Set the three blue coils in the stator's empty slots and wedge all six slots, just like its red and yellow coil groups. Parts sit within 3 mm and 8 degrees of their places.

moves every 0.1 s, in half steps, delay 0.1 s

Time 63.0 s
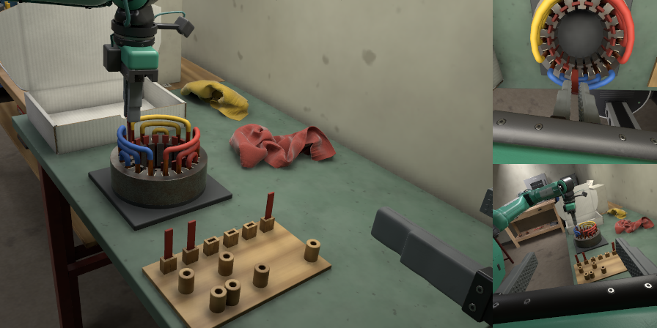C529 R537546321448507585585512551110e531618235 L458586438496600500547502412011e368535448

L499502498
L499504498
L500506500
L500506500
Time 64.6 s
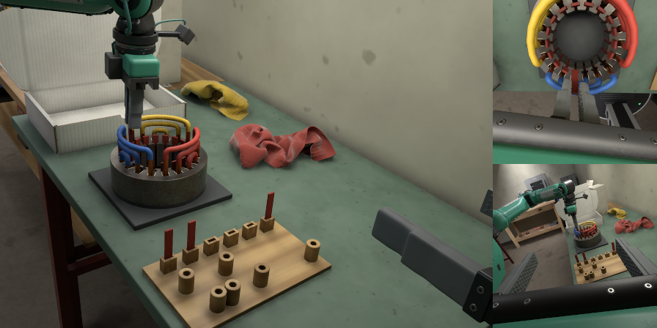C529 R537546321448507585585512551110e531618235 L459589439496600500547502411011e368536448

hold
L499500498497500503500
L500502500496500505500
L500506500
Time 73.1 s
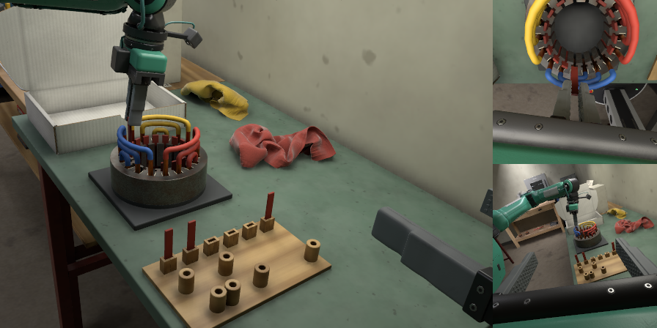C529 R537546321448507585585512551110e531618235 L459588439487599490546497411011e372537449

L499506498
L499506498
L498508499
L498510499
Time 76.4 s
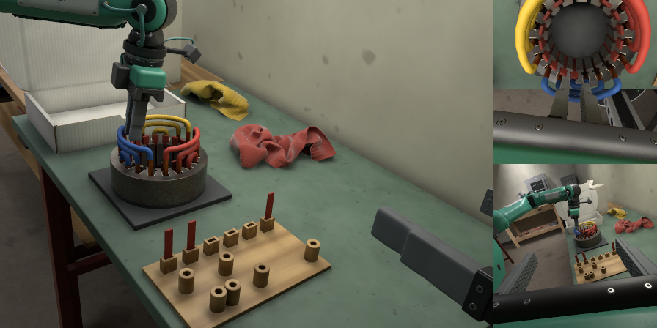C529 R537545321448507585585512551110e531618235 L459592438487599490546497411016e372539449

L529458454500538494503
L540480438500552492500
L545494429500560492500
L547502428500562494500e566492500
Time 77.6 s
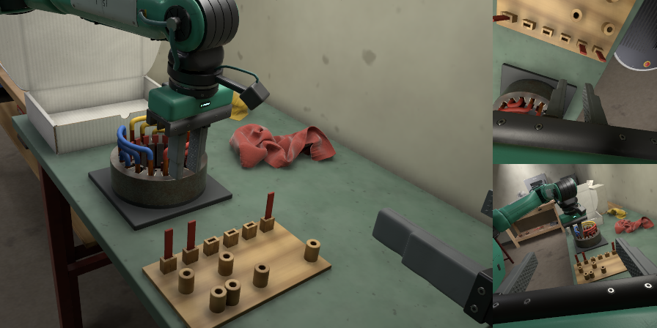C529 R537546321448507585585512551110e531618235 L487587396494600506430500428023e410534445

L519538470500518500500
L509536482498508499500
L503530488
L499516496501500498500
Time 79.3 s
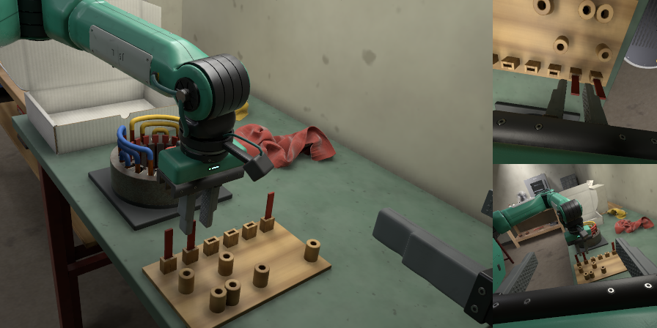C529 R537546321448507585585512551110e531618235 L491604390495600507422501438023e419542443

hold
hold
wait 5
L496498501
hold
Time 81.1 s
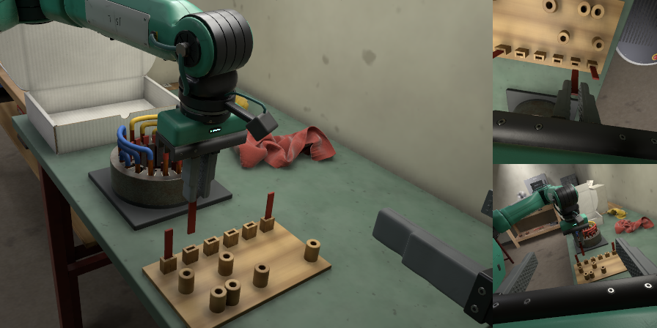C529 R537546321448507585585512551110e531618235 L491588390495600507422501438011e418535443

L483426524498474499500
L472452542499456498500
L464470554499442498500
L461486560498436499500
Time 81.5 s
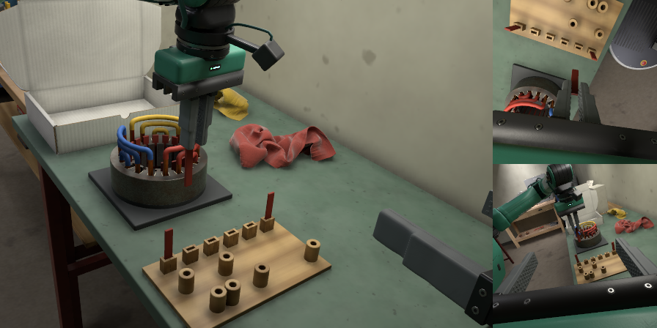C529 R537546321448507585585512551110e531618235 L487572396495600505436501423011e412526444

L460494562500434500500
L460498562500432500500
L460500562500432500500e437502510
L460500562500434500500e440500506
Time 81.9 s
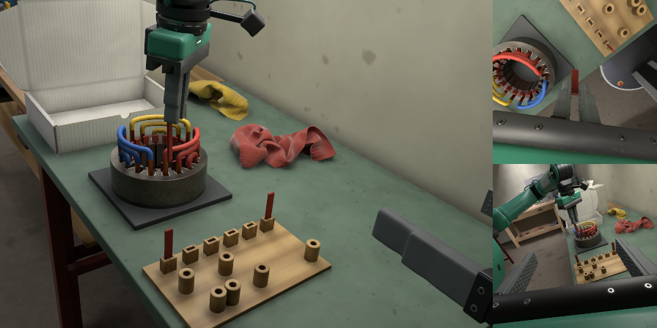C529 R537546321448507585585512551110e531618235 L479571409494600501482500402011e397527447

L460500562499434502500
L460498562499432504500
L460498562499432504500
L461504558501438504500
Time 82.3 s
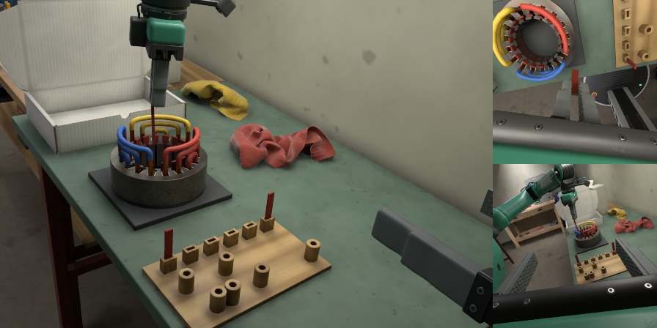C529 R537546321448507585585512551110e531618235 L471571423494600497533499406011e384528448

L465512551501442504500
L471528536501456502500
L477544523501470502500
L486552506499484502500e487516501
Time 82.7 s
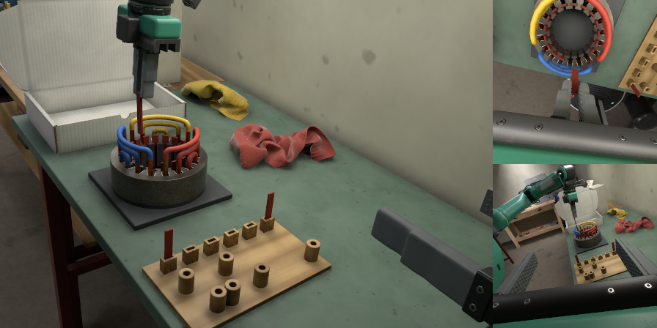C529 R537545321448507585585512551110e531618235 L463574435494600494569500428011e375531448

L491552495e496514501
L495540495e498512501
L499528498501500498500
L499514498
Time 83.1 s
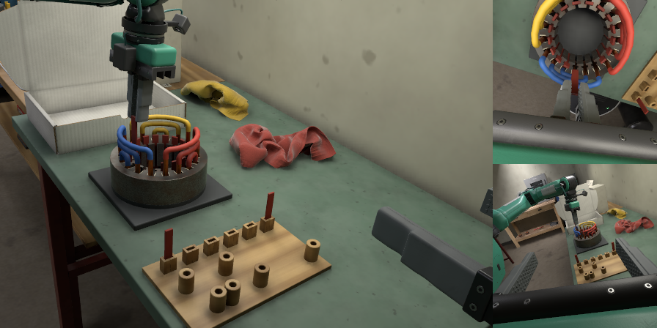C529 R537545321448507585585512551110e531618235 L461585436493600493574501433011e372534448

hold
hold
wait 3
L501498498
hold
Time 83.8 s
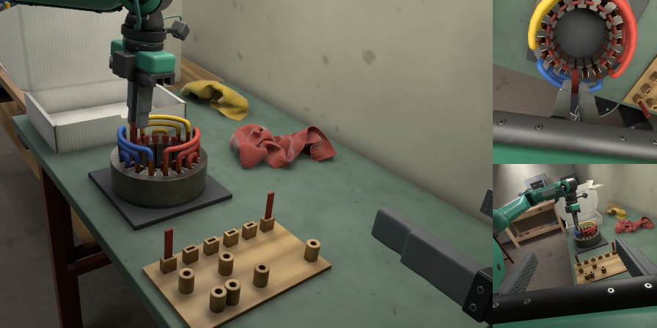C529 R537546321448507585585512551110e531618235 L461587436494600493574500433011e372535448

L499498498
hold
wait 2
L496502499
L496504499
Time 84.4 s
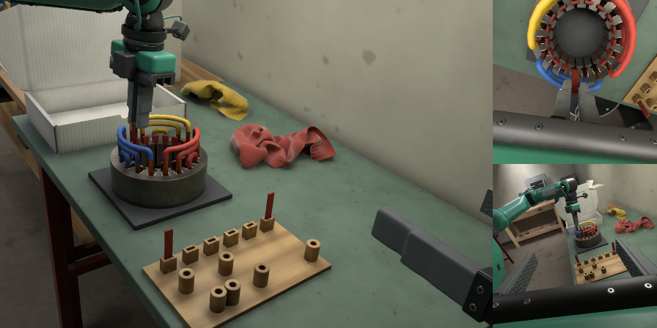C529 R537546321448507585585512551110e531618235 L462587435494600493574500433011e372535448

L496504499
L498506499
L499508498
L499508498
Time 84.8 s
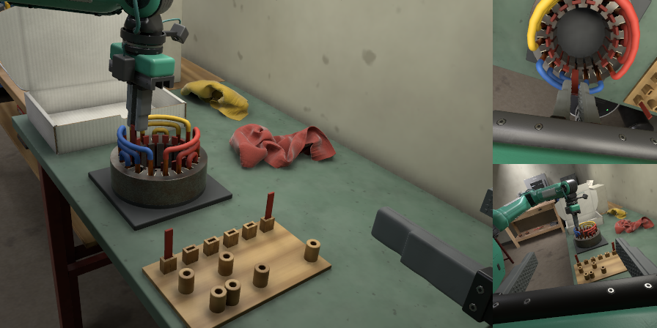C529 R537545321448507585585512551110e531618235 L461589436494600493574500433011e371535448

L499508498
L499508498
L499508498
L498508499
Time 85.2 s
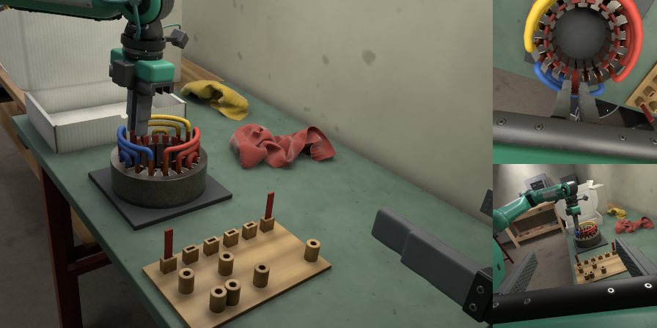C529 R537546321448507585585512551110e531618235 L461591435494600493574500433011e371536448

L498510499
L500510500
L501508498
L499508498
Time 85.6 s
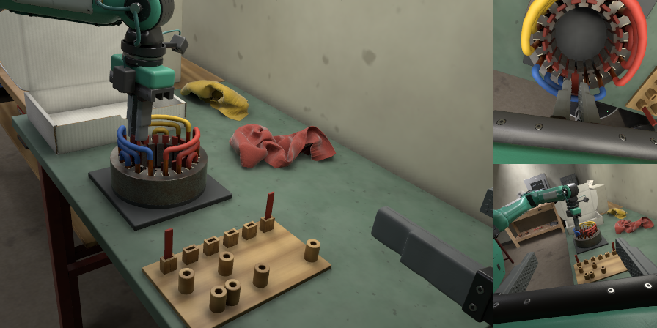C529 R537545321448507585585512551110e531618235 L461593436494600493574500433011e371537449

L499508498
L499508498
L499508498
L498508499
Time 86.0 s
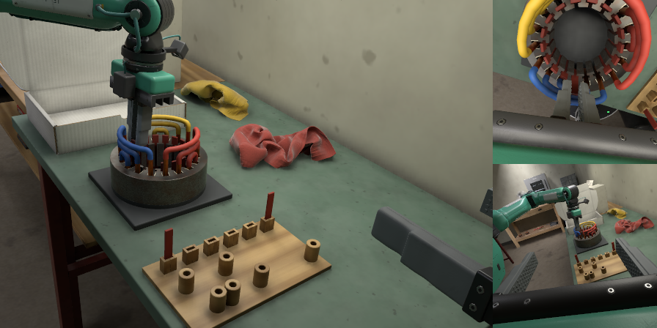C529 R537546321448507585585512551110e531618235 L461596435494600493574500433011e372538449

L498508499
L499508498
L499508498
L498510499
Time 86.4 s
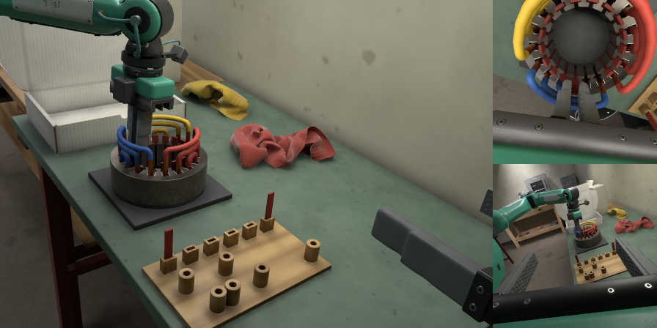C529 R537546321448507585585512551110e531618235 L461598435494600493574500433011e372539449

L498510499
L499508498
L499508498
L499506498500500500510
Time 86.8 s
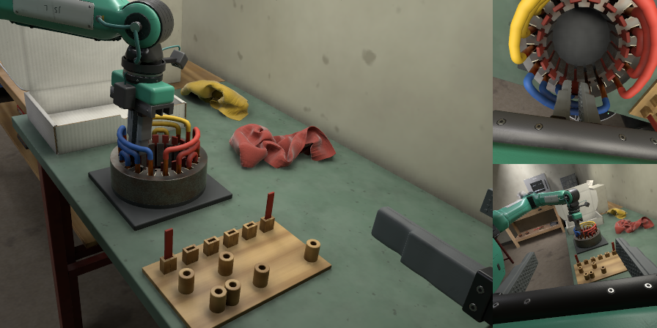C529 R537546321448507585585512551110e531618235 L461600435494600493574500433011e372540449

L499502498500500500505
hold
hold
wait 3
L498482499
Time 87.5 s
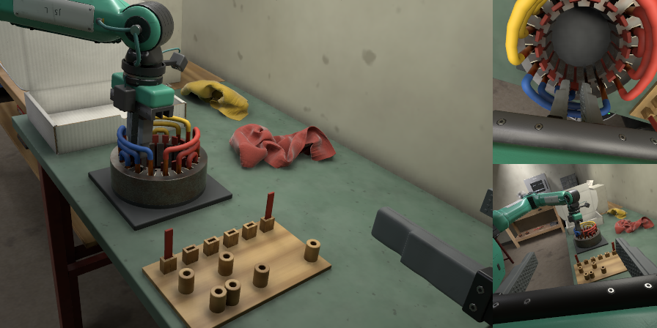C529 R537546321448507585585512551110e531618235 L461601435494600493574500433016e372540449

L500462500
L502440499500502500500
L508426494500508500500e513472499
L528438487501526498500e533472501
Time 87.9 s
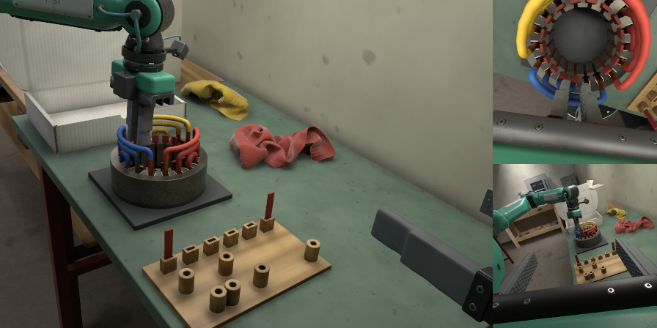C529 R537545321448507585585512551110e531618235 L462593435494600493574500433016e372538449

L549462480501544496503e560482502
L565484476501556496500e574488502
L572496474501564496500
L572500474501566496500
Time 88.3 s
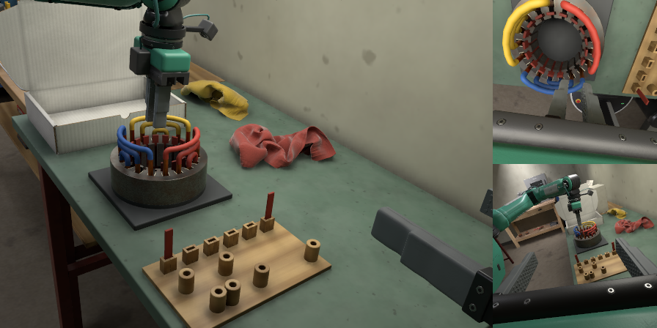C529 R537545321448507585585512551110e531618235 L471584432494600496551499414019e382533449

L570502472501564498500
L572502472502564499500
L574500473503566497503
L572500472501566498500
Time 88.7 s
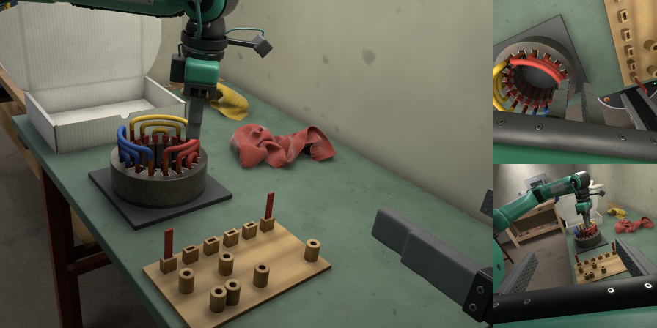C529 R537546321448507585585512551110e531618235 L488585426493600500503500400019e400533447

L570502474500564500500e576498480
L572502474502566501500e580496474
L572502474502564501500e574498473
L567508475500558500500
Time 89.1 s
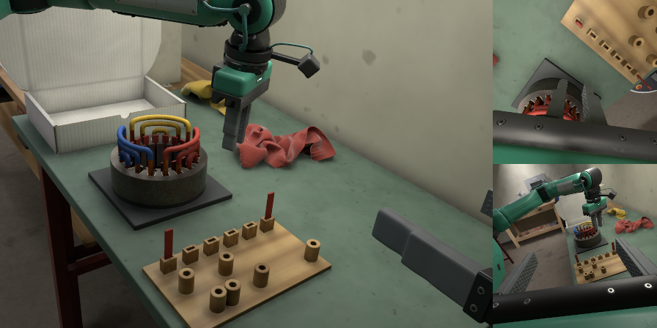C529 R537546321448507585585512551110e531618235 L504585420494600504454501411022e417532443

L558516479500550500500
L546528484502538501500
L532538488502522501500
L519538491501510498500
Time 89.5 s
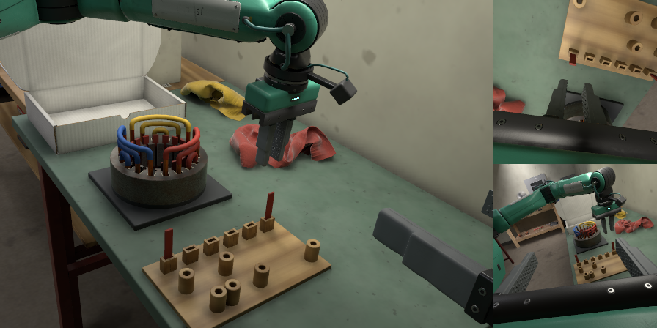C529 R537546321448507585585512551110e531618235 L518589415494600507424500435022e430534437

L508530494
L501516498
hold
L498500501
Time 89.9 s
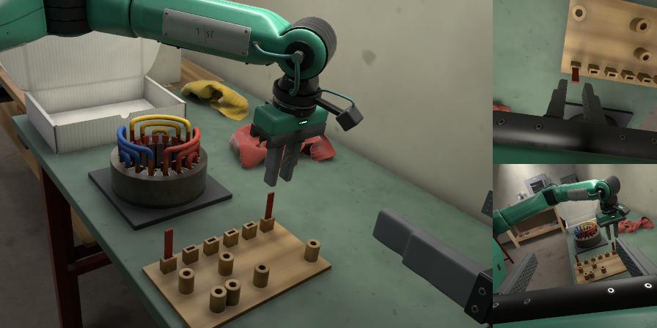C529 R537546321448507585585512551110e531618235 L521596413495600507421500438022e433538436

hold
hold
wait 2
L496498501
hold
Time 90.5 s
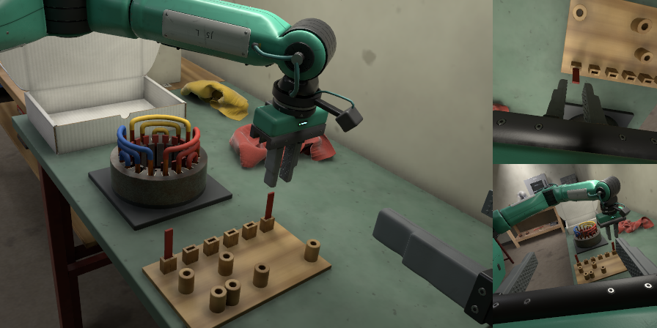C529 R537546321448507585585512551110e531618235 L521596414495600507422501438022e433538436

hold
L498498501
hold
L496504499
L496514499
L496524499
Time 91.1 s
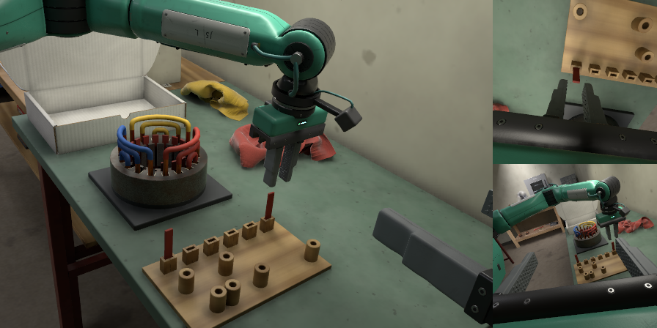C529 R537546321448507585585512551110e531618235 L521597414495600507422501438022e433538436

L496530499
L497528497
L496518499
L498508499500500500500
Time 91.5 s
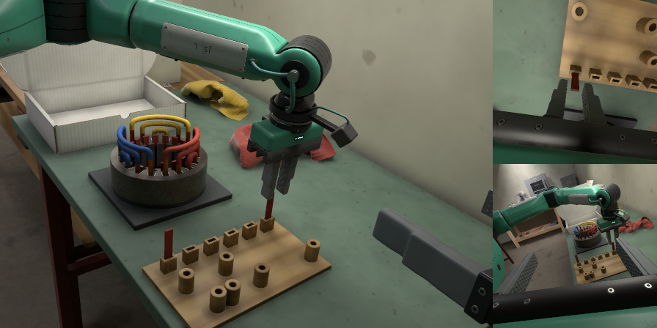C529 R537546321448507585585512551110e531618235 L520603414495600507422501438022e433541436

hold
hold
L498498499500500500478
hold
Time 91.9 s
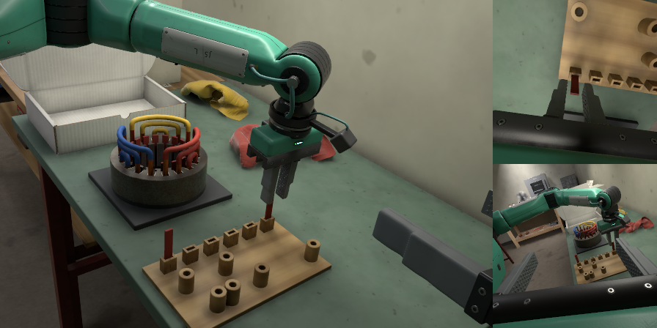C529 R537546321448507585585512551110e531618235 L520604414495600507422500438022e433542436

hold
hold
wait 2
L498480501
L498462501
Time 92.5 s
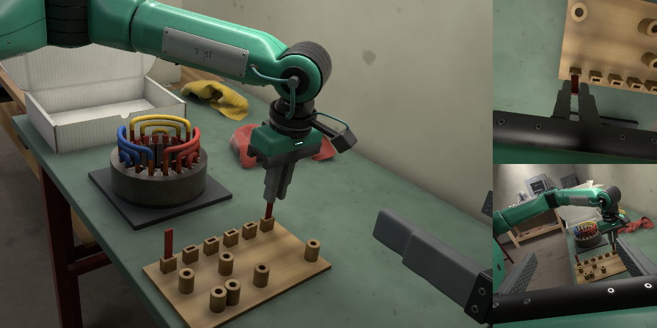C529 R537546321448507585585512551110e531618235 L520604414495600507422500438011e434542436

L498444499
L496430499
L496410501
L493398502500496500500
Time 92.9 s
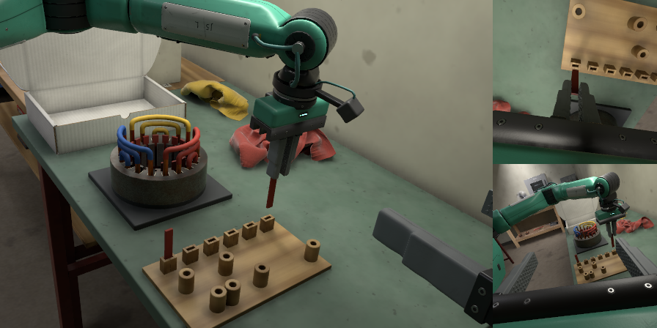C529 R537546321448507585585512551110e531618235 L520591414495600507422500438011e433536436

L484408506500484500500
L470430510499470498500
L454454516499454498500e463476515
L442472521499440498500e449482521
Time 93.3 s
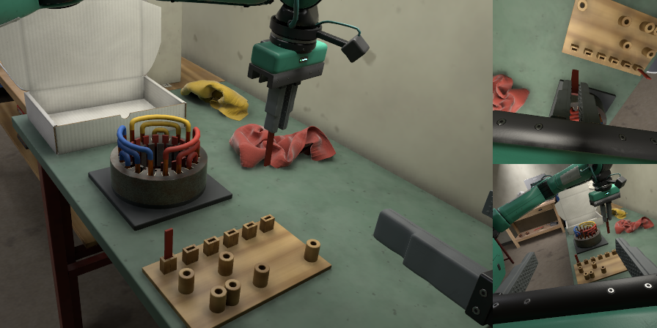C529 R537546321448507585585512551110e531618235 L516573415495600506433501426011e430528436

L436484522499434498500
L433494523499432498500
L433498523498430499500
L435500524498430499500
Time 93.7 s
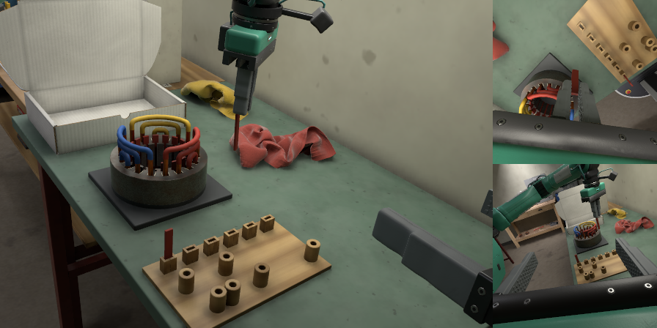C529 R537546321448507585585512551110e531618235 L502570421496600502478501403011e416525442

L435500524498430499500
L433498523498430501500
L433498523498430501500
L435498524498430501500e438498508
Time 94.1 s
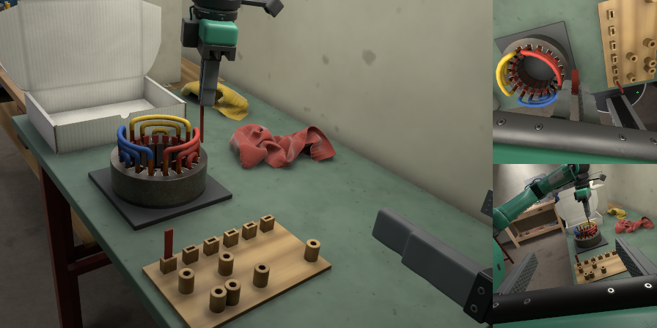C529 R537546321448507585585512551110e531618235 L488570426496600498531499405011e401526446

L435498524497430503500e436498505
L435498524499432504500e437500503
L436504520498434506500
L441510517496438505500
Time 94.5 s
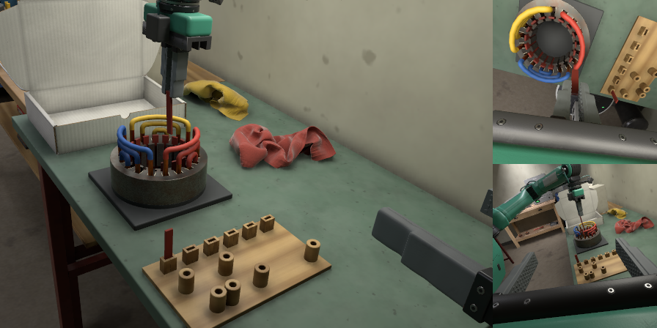C529 R537546321448507585585512551110e531618235 L474571432497600494575499434011e386526448

L453526512497452503500
L465540505499466502500
L480550499501482502500
L491554493
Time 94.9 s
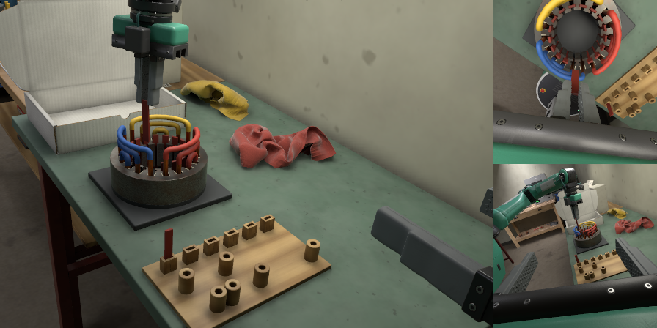C529 R537545321448507585585512551110e531618235 L465578434497600492592500462011e375530448

L498546493500500500500
L497530495
L499512498
L499502498
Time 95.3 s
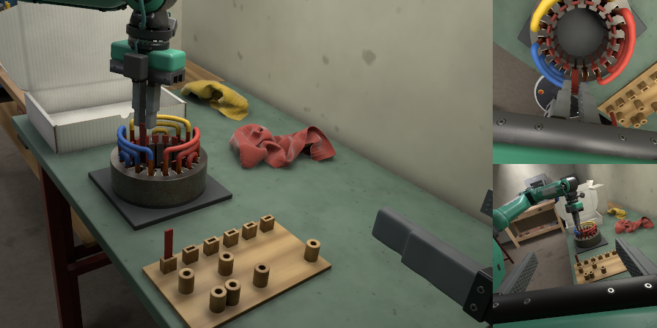C529 R537546321448507585585512551110e531618235 L465587433496600492593500462011e374533448

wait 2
L498498499
hold
L498500499
L498502499
L498504499
L498506499
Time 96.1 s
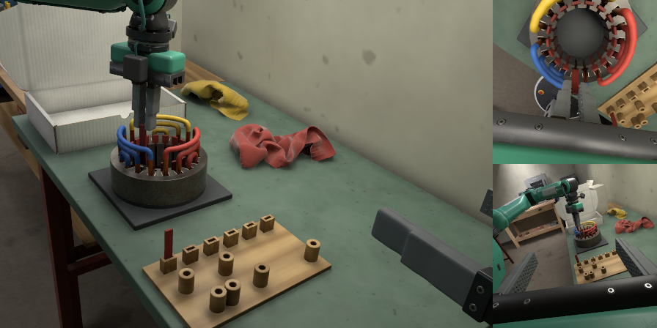C529 R537546321448507585585512551110e531618235 L465587433497600492593500462011e373534448

L499508498
L499508498
L499508498
L498508499
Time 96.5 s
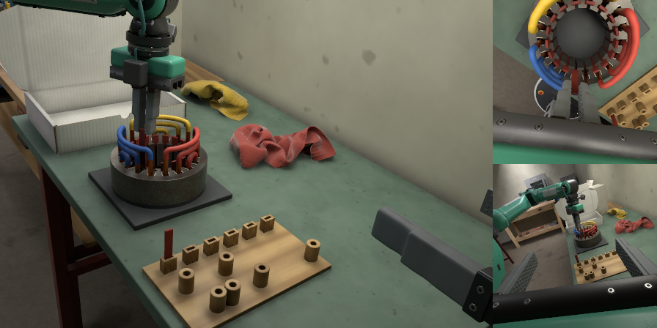C529 R537546321448507585585512551110e531618235 L465589433496600492593500462011e373535448

L498508499
L498508499
L499510498
L499510498
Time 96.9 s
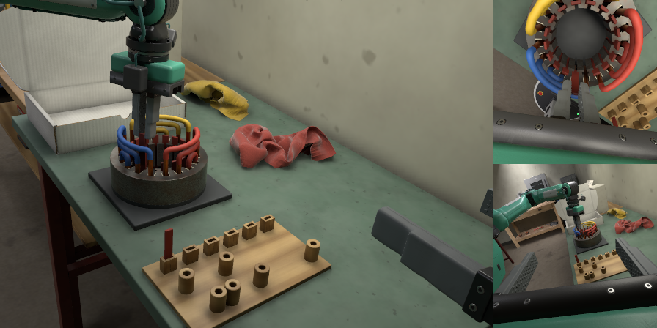C529 R537546321448507585585512551110e531618235 L465591433497600492593500462011e373535449

L499508498
L498508499
L498508499
L498510499e502500501
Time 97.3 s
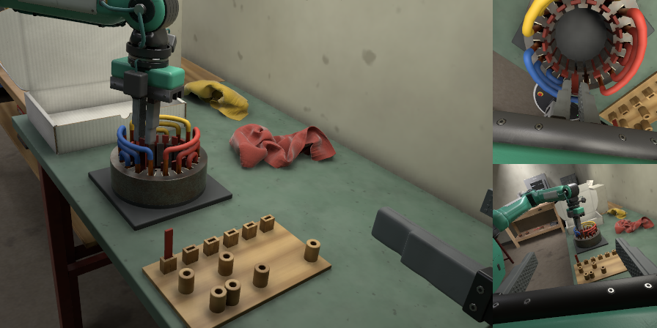C529 R537546321448507585585512551110e531618235 L465594433497600492593500462011e373536449

L498514499e502500501
L498510499e502500501
L498512499
L498512499
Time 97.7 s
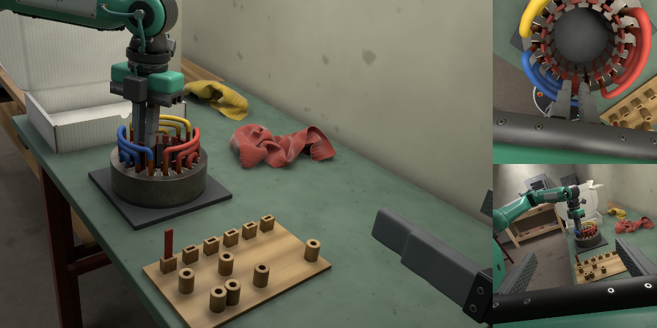C529 R537546321448507585585512551110e531618235 L465596433497600491593500462011e373536449

L498512499
L498510499
L498508499
L498508499
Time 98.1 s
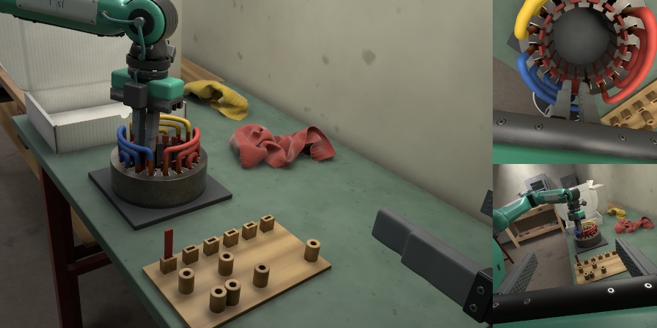C529 R537546321448507585585512551110e531618235 L465598433497600492593500462011e374537449

L498510499
L498510499
L498508501500500500510
L498504501500500500505
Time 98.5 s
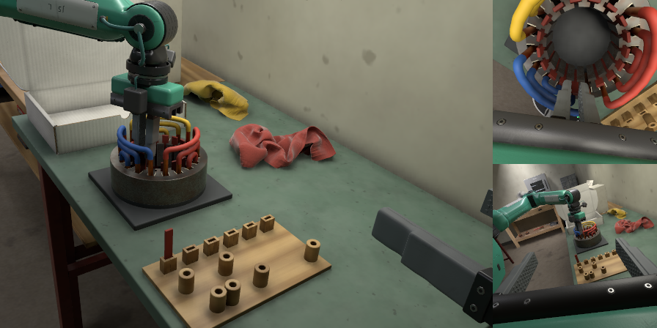C529 R537546321448507585585512551110e531618235 L465600433497600492593500462011e374538449

hold
hold
L501496498
hold
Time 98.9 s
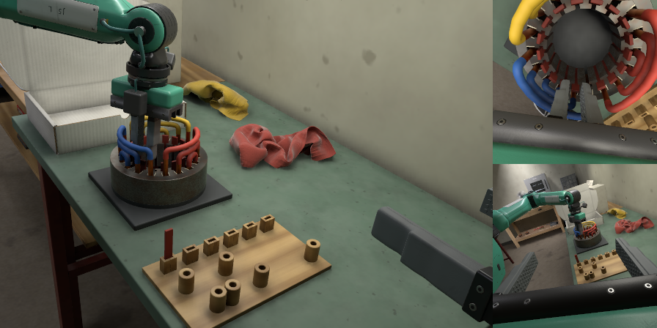C529 R537546321448507585585512551110e531618235 L464601434497600491593500462016e374538449

hold
L499498498
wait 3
L499498498
hold
L501498498
